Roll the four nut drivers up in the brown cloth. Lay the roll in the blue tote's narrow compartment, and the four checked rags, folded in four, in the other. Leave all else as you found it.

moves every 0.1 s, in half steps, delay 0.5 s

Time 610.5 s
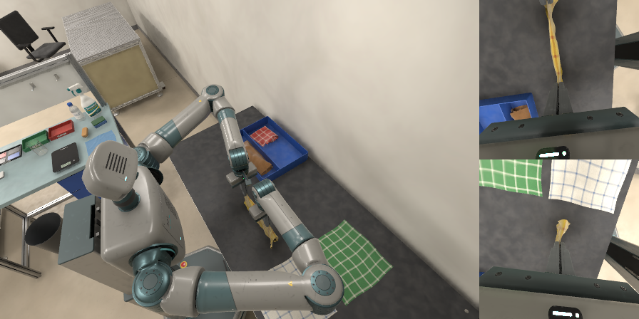C549 R497749368500600500414500449002e527677289 L474749408500600500414500449002e446665486

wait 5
R501502501 L500502500
R506508503 L504508501
R511516506499500501500 L511516506499500501500
R515522507497500503500 L517520509497500503500
R520522512497500506500 L521522513497500506500
R522522514496500507500 L522522514496500507500e497512503
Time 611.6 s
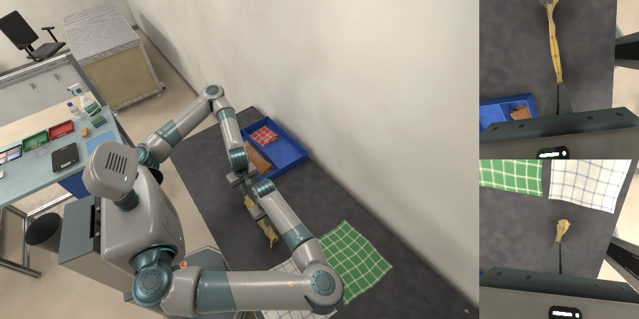C549 R497749368500600500414500449002e527677289 L474749408500600500414500449002e446665486

R527518516496500510500 L527520516494500508500
R531518517494500511500 L531518517491500511500
R532516519493500513500 L532514519491500514500
R532516519491500514500 L532514519491500514500
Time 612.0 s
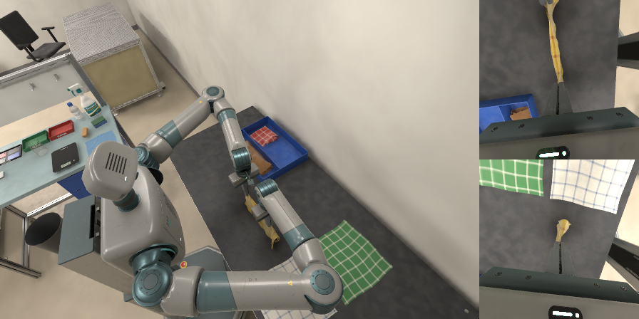C549 R499753369498600499414497449002e527679290 L476753410498600499414498449002e446668487

R532516519491500514500 L532516519493500513500
R531518517493500513500 L531518517493500513500
R530520516493500513500 L530520516493500513500
R528522514493502513500 L528522514493500513500
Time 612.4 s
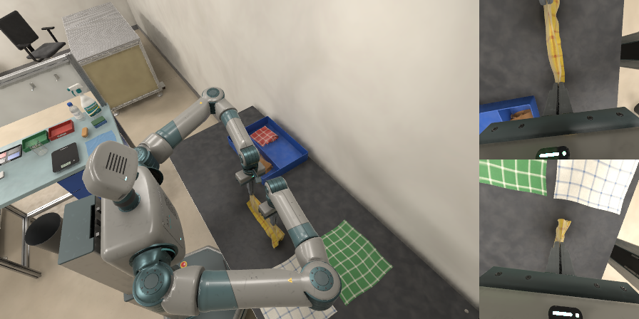C549 R505756372491599495415490449002e527682293 L482756413491599495414489450002e445670487

R528524514493500513500e495516541 L528524514493500513500
R528526514494500511500e495514541 L527526516494500511500
R527528516493500510500 L527526516494500511500
R525528514493500510500 L527528516494500511500
